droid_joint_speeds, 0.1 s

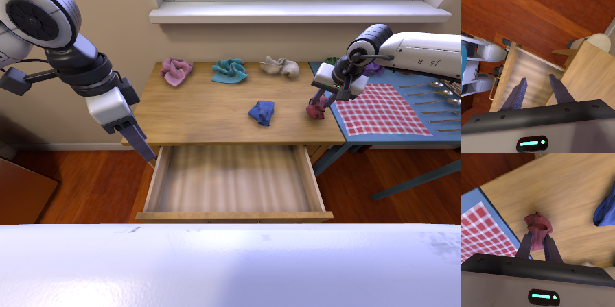R joints 99 47 -111 84 -99 64 -111, 608 -326 856, 33 -9 -94, 46 89 7, 27. L joints 88 54 -75 122 98 -102 13, 365 214 945, -3 -1 -100, 83 56 -3, 61. Torso joints 317. Base. Head 0 58. Camera 139 0 1272, 53 0 -85, 0 -100 0

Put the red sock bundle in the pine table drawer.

[0.09, 0.02, 0.04, 0.07, 0.04, 0.12, 0.00, 0.79, 0.00, 0.00, 0.00, 0.00, 0.00, 0.00, 0.00, 0.52, 0.000, 0.000, 0.000, 0.00, 0.00, 0.00]
